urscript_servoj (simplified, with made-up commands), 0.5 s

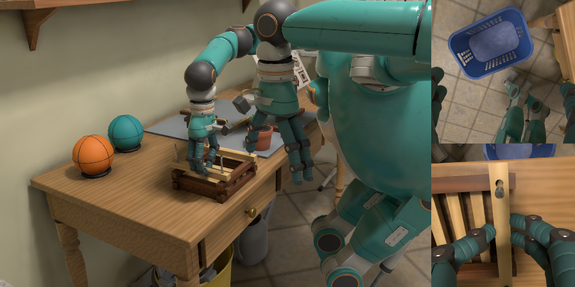R joints 120 8 -83 63 95 -82 19, 466 180 83, 1 2 -100, 49 87 2, 12, tips 0 -15 145, 12 13 147, -12 14 147. L joints 121 128 -85 131 -71 92 -27, 310 424 219, 0 0 -100, 56 -83 0, 126, tips 0 75 145, 12 -74 147, -12 -74 147. Torso joints 396. Base. Camera 359 1049 514, 8 -92 -39, -100 -7 -5
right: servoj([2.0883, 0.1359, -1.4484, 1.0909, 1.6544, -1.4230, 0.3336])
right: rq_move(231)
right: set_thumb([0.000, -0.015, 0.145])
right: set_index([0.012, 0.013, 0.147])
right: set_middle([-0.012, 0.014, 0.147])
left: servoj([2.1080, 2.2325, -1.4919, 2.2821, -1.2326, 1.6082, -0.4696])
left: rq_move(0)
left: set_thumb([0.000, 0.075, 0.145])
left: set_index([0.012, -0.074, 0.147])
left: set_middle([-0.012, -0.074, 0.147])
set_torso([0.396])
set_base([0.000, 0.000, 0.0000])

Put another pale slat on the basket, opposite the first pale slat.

right: servoj([2.0735, 0.1288, -1.4555, 1.0837, 1.6416, -1.4106, 0.3317])
right: rq_move(216)
right: set_thumb([0.000, -0.020, 0.146])
right: set_index([0.012, 0.018, 0.147])
right: set_middle([-0.012, 0.018, 0.147])
